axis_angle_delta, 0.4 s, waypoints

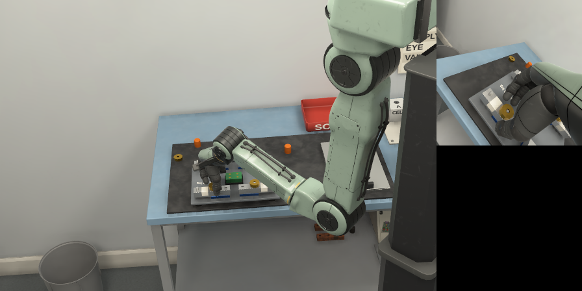R 580 -12 76, 2 -1 -100, 92 -40 3, 42, tips 20 25 149, 31 86 150, 9 85 150, -14 48 80. Base. Camera -501 911 1222, 61 -54 -58, -70 -71 -8

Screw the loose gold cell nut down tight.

position: -0.3 0.0 0.0; rotation: 0.16 -0.09 0.98 21.3; gripper: 4.0; thumb: 0.0 0.2 0.0; index: 0.0 0.0 0.0; middle: 0.0 0.0 0.0; ring: 0.0 0.0 0.0
base: 0.0 0.0 0.0
